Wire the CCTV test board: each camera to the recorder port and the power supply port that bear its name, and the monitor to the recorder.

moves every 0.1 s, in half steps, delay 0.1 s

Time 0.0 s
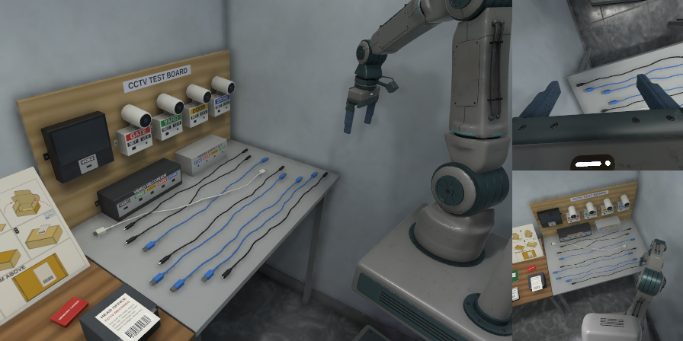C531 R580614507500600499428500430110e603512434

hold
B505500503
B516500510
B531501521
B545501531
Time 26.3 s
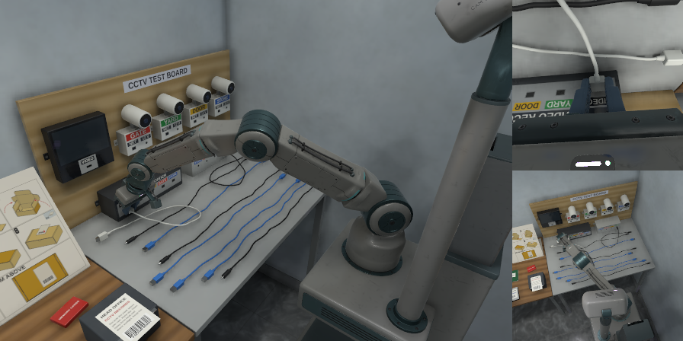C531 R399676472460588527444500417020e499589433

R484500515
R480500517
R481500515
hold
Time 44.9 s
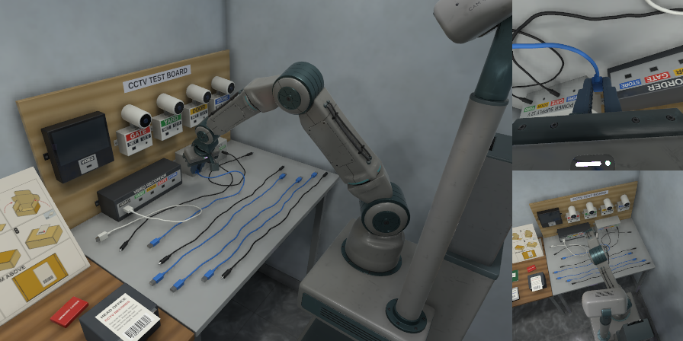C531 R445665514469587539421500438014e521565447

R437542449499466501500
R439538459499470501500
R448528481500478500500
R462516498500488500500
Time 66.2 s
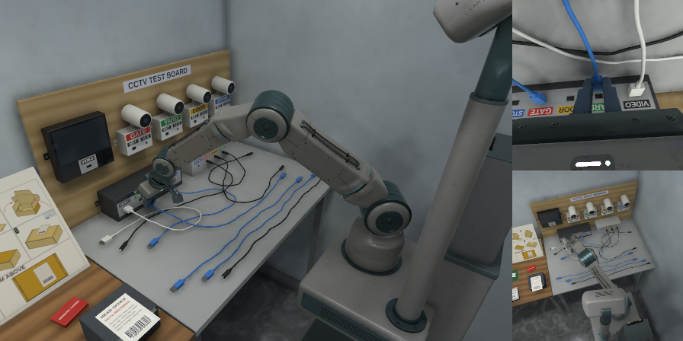C531 R412676482458586528444499417014e506579438

R484500512
R488500511
R489498508
R487500507
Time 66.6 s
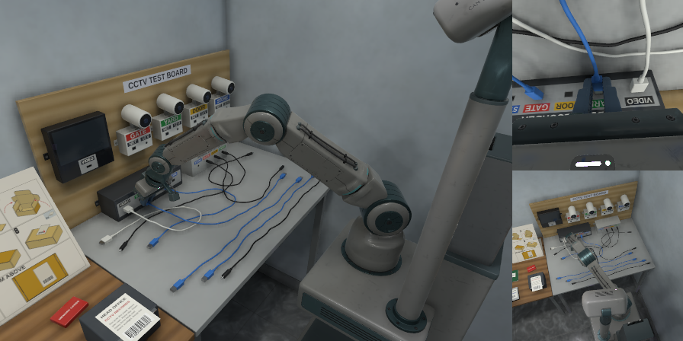C531 R409676484458586529444500417014e505582440

R484500510
R483500511
R480500514
R479500515
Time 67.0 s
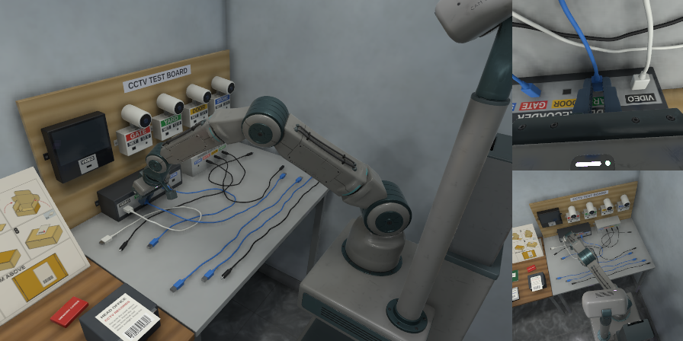C531 R407676485459587528444501417014e503584441

R481500512
R483500514
hold
hold
R493500507501500501500
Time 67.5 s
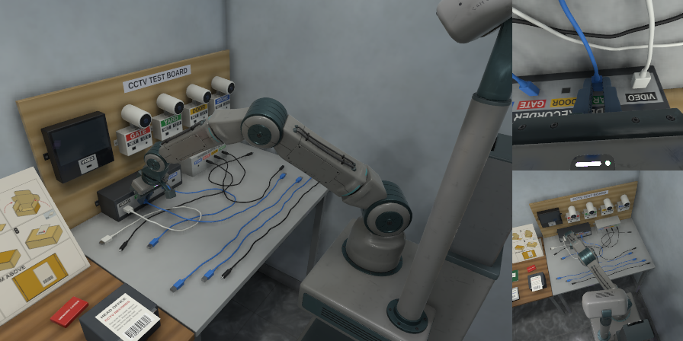C531 R407676485460587528444501417014e503585442

R499500501501500499514
R500500500
hold
R501500496
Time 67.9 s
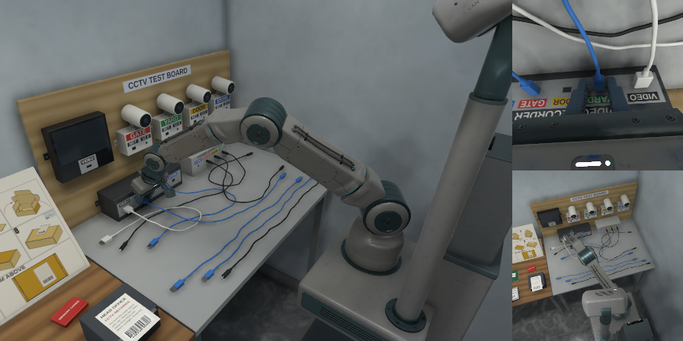C531 R407676486461588528444501417028e503585442

R503496494
R512482489500498500500
R523468481500496500500
R530468462499484499500
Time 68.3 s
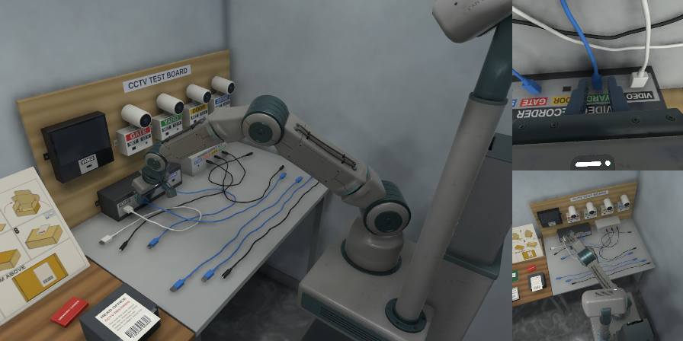C531 R408674484460588528445501417028e504583441

R533480445499472499500
R535492441499466499500
R532500438499464496500
R531504437499464496500
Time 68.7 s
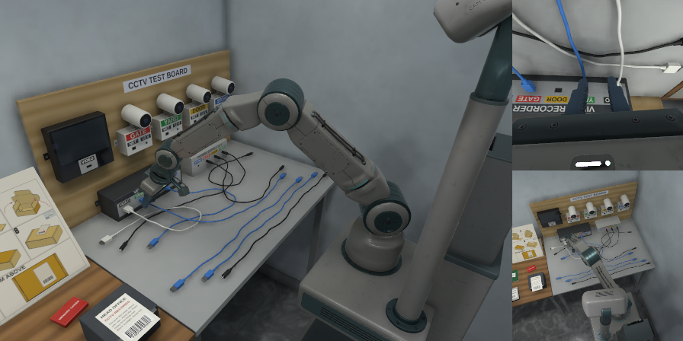C531 R417670470456588517467501406028e514571442

R531504437497464497500
R532502438497464497500
R532502441499464496500
R532502438500464497500
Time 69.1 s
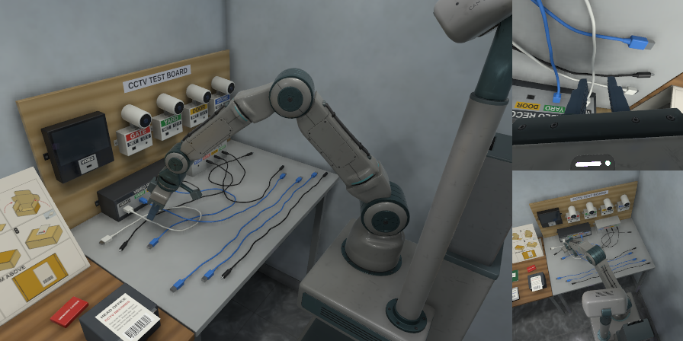C531 R423671459455589505490501400028e518567445

R534502437500464497500
R534500437499464496500
R534500437499464496500
R534498437500464497500
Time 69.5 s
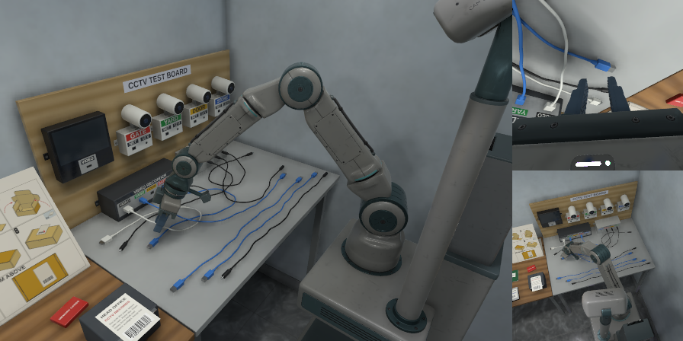C531 R431671443458591492521501402028e524563450

R535498436500464497500
R535498436501464496500
R537496437501464496500
R537496437500464497500
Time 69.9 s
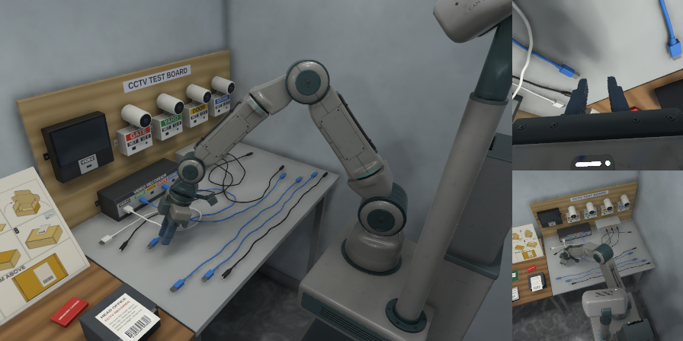C531 R438670431463591483544501410028e527561451

R536496437500464497500
R535496436500464497500
R537498434501464496500
R535502441501466496500
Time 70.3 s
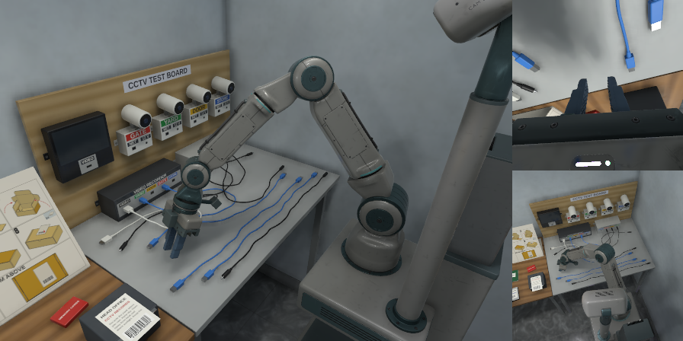C531 R446669417471592474567500425028e529560452

R529504447501468499500
R522512462500476500500
R515518475500486500500
R506514489
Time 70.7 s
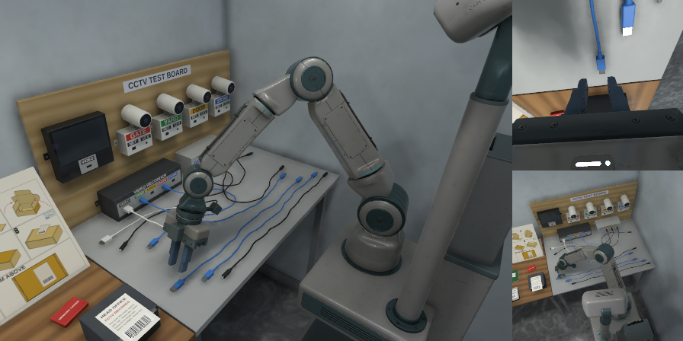C531 R452671407478593470581500441028e528561452

R503504497500498500500
hold
hold
R499512499494500503500
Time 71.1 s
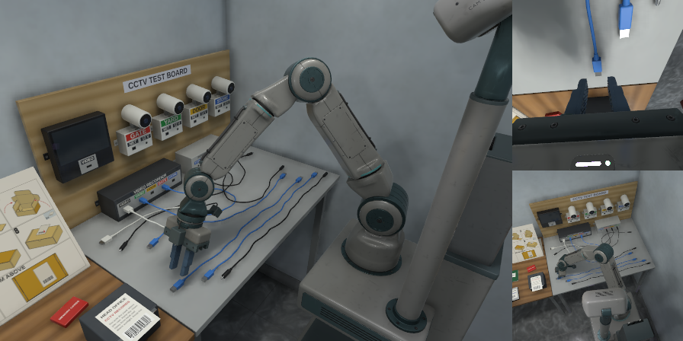C531 R452672406478593470582500442028e527562452

R497526497489498505500
R497540500486496508500
R499546499484496510500
R500540497490498507500
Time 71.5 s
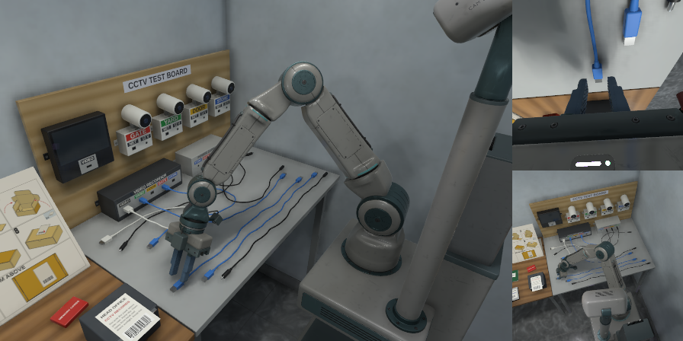C531 R452680405474588460583499444028e523568461

R501530499496500504500
R500516497
hold
R499504501500500500497
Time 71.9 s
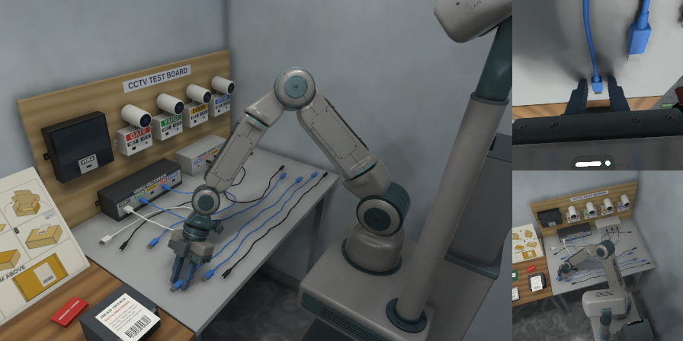C531 R452684405472587458583500444028e521571463

hold
hold
R499504501501502499475
hold
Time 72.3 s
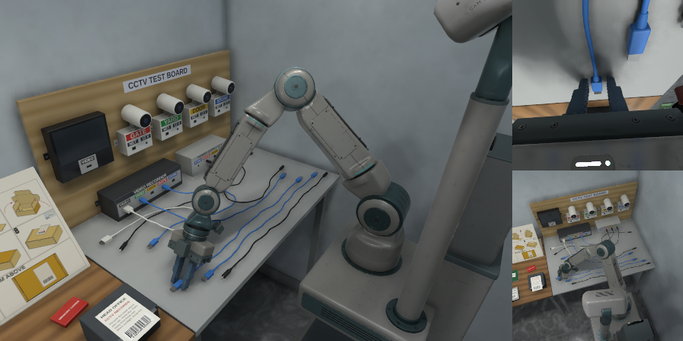C531 R452684405473587458583499444014e521571463

hold
hold
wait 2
R487492510
R473478521
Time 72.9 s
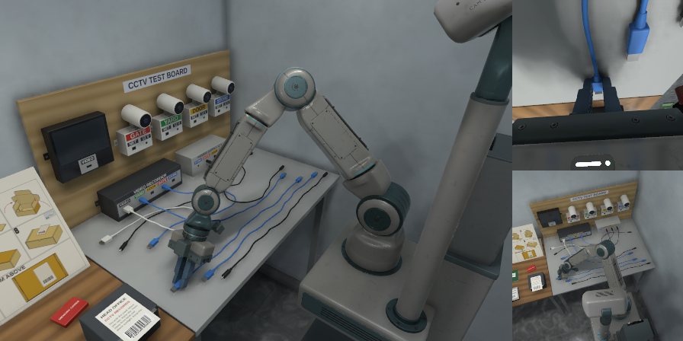C531 R452684405473587458583499444014e521571463

R453468537500502500500
R438464554500508500500
R435460568500516500500
R443456577500524500500
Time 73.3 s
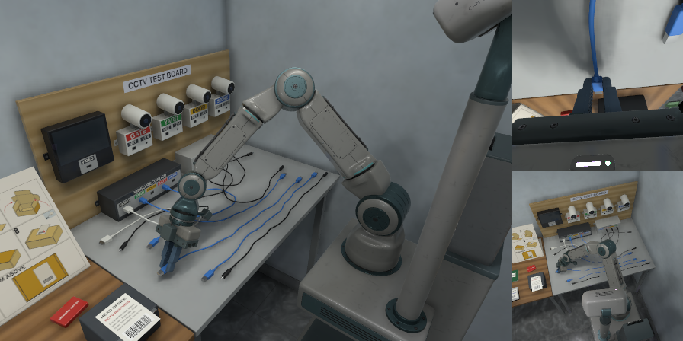C531 R439676416471587460579499439014e522572466

R459458578501532501500
R476464573501536501500
R487470568501538501500
R493476568500538500500
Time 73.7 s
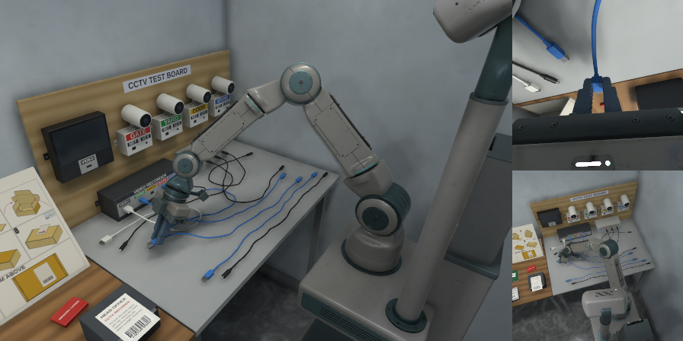C531 R433668431462587469564500423014e525568466

R496482565500538500500
R496486562500538500500
R496490562500536500500
R496494565500536500500
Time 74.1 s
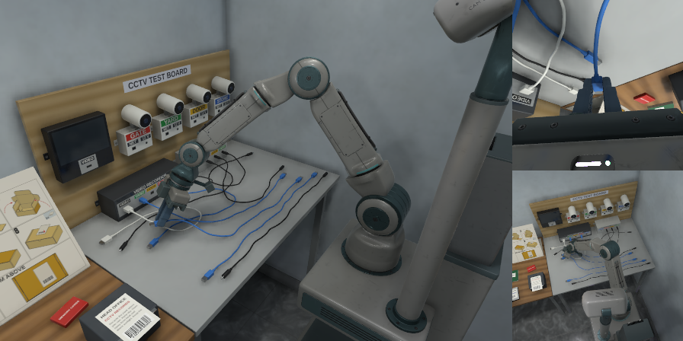C531 R432665445455587480539500408014e530563462

R496496565500538500500
R495498561501538501500
R492502561501538501500
R493504562501538499500
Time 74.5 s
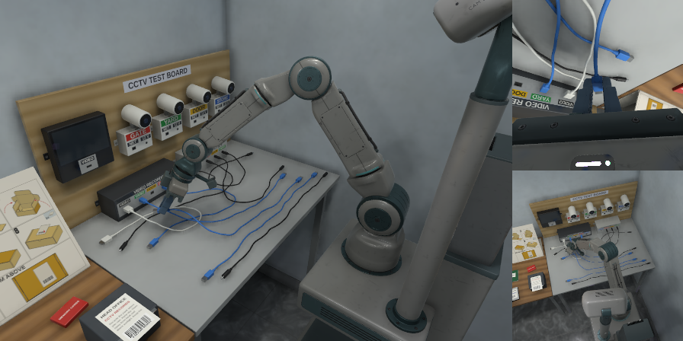C531 R430664459451587494512500401014e530561458

R492506561501536499500
R490510559500536500500
R490514559500538500500
R489518558501538501500
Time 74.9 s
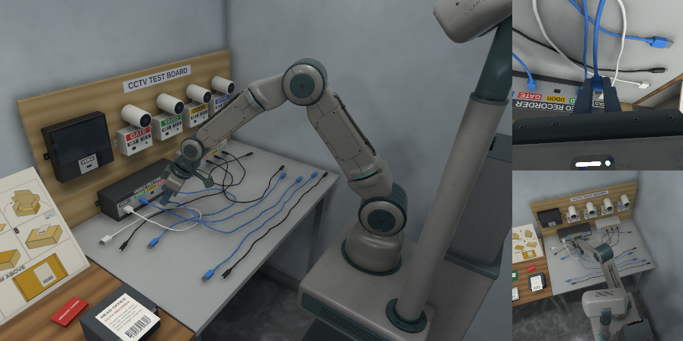C531 R428666472451587508483500401014e526562453

R488522554503538500500
R485526553500536500500
R481530552500534500500
R477532548500532500500
